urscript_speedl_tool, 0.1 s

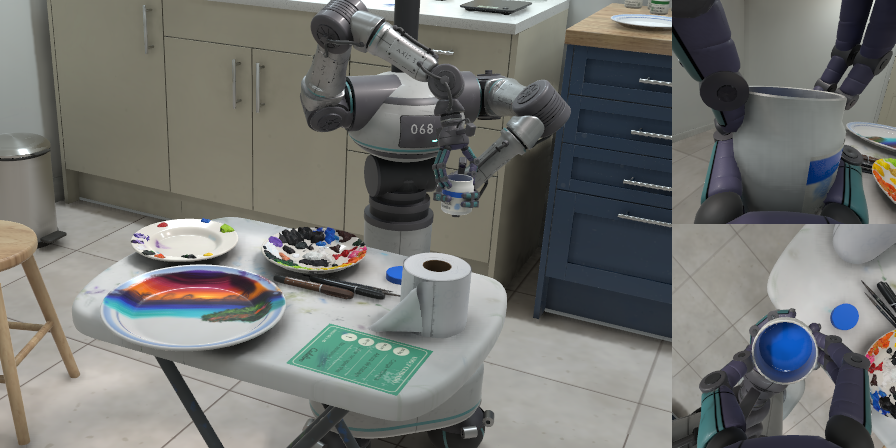R 228 507 1465, 16 92 -36, -89 -3 -46, 41, tips 0 -26 96, 8 26 97, -8 27 97. L 224 530 1436, -13 -26 -96, -99 0 13, 15, tips 0 16 94, 8 -10 94, -8 -10 94. Camera 656, 1 38 93, 100 -3 0

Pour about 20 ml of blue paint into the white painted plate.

speedl(in_tool([0.000, 0.000, 0.000, 0.00, 0.00, 0.00]), a=5) # right
rq_move(175) # right
set_thumb([0.000, 0.000, 0.000]) # right
set_index([0.000, 0.000, 0.000]) # right
set_middle([0.000, 0.000, 0.000]) # right
speedl(in_tool([0.000, 0.000, 0.000, 0.00, 0.00, 0.00]), a=5) # left
rq_move(246) # left
set_thumb([0.000, 0.180, 0.070]) # left
set_index([0.000, -0.130, 0.070]) # left
set_middle([0.000, -0.100, 0.030]) # left
